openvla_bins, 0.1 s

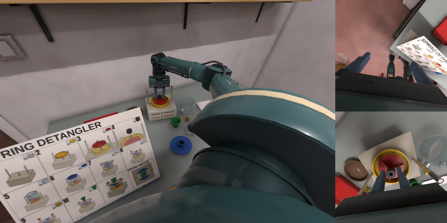R -46 -91 750, -1 75 66, 100 -4 6, 31. L -482 114 113, 0 75 66, 63 -52 58, 110. Base. Head -51 41. Camera 550, 0 -75 -66

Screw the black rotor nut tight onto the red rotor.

127 128 128 128 96 100 73 128 128 128 128 128 128 255 128 128 128 128 128
